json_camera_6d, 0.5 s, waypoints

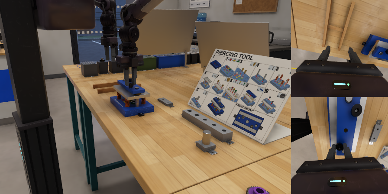R -66 -65 1001, 1 94 33, 84 -18 51, 25. L -200 -219 1284, 1 94 33, 59 26 -76, 60. Base. Camera 403, -1 -94 -33
{"right": {"position": [-0.066, -0.065, 1.001], "rotation": [-0.542, -0.274, 0.794, 0.840, -0.183, 0.511], "gripper": 0.025}, "left": {"position": [-0.200, -0.219, 1.284], "rotation": [0.807, -0.203, 0.554, 0.590, 0.260, -0.764], "gripper": 0.060}, "base": [0.000, 0.000, 0.000]}

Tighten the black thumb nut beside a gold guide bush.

{"right": {"position": [-0.067, -0.064, 1.000], "rotation": [0.539, -0.278, 0.795, 0.843, 0.170, -0.511], "gripper": 0.010}, "left": {"position": [-0.200, -0.219, 1.284], "rotation": [0.807, -0.203, 0.554, 0.590, 0.260, -0.764], "gripper": 0.060}, "base": [0.000, 0.000, 0.000]}
